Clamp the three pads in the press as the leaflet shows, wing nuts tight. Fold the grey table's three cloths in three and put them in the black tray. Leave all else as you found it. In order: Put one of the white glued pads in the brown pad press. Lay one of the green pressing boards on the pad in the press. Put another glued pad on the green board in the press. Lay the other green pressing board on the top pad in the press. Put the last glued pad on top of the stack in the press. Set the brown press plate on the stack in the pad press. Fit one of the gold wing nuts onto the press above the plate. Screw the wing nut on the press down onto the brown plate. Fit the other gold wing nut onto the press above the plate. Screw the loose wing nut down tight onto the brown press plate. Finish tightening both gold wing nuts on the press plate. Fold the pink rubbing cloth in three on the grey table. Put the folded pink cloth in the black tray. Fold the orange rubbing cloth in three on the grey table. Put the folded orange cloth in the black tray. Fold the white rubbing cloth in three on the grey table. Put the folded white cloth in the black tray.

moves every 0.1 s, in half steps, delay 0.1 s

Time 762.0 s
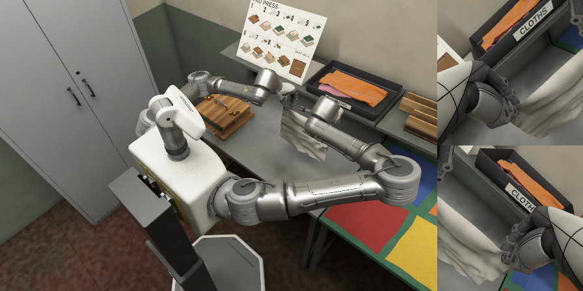C550 R578735461500600501560499580000t518545633i526559635m506557634r489547560e586673353 L544735496500600500418500442000t518453633i526440634m506443634r489454560e448711522

R512428492t501517493 L510428491502500498500t501486494
R511428494502500498500t501517493 L512428492503500496500t501486494
R513428492502500498500t501517493e492464487 L513430492t501486494
R513428492503500496500t501517493e490460486 L513428494503500496500t501486494
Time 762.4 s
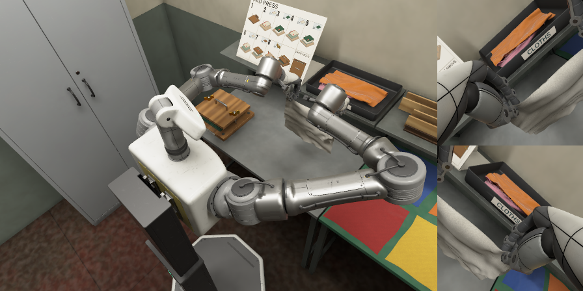C550 R580722460501600502560498580000t518545633i526559635m506557634r489547560e585667351 L546722495502600501418502442000t518453633i526440634m506443634r489454560e452705522

R513428494503500496500t501517493 L511428494503500496500t501486494
R511430496505500497500t501517493 L511428494503500496500t501486494
R511428496505500497500t501517493 L513430496503500496500t501486494e519452493
R513428496t501517493 L513430496503500496500t501486494
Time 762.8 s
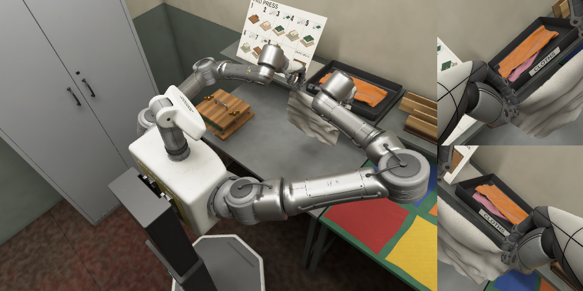C550 R584706458503600505560494580000t518545633i526559635m506557634r489547560e583659346 L550706494504600503418505443000t518453633i526440634m506443634r489454560e458694520

R513430496503500496500t501517493 L512430498503500496500t501486494
R514430498503500496500t501517493 L512430500503500494500t501486494
R516430501505500497500t501517493 L514432502503500494500t501486494
R516430503505500497500t501517493 L516432503503500494500t501486494
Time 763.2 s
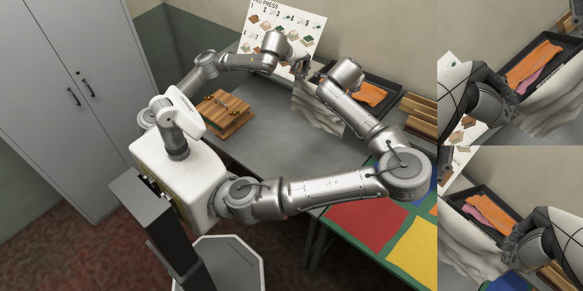C550 R588692458505600507560492580000t518545633i526559635m506557634r489547560e581654345 L553692494507600505419508443000t518453633i526440634m506443634r489454560e462684518

R515432505505500497500t501517493 L518430503503500494500t501486494
R517434505503500496500t501517493e492476511 L517432505503500494500t501486494
R517434505505500495500t501517493 L517436507503500494500t501486494
R517440507t501517493 L517442507t501486494
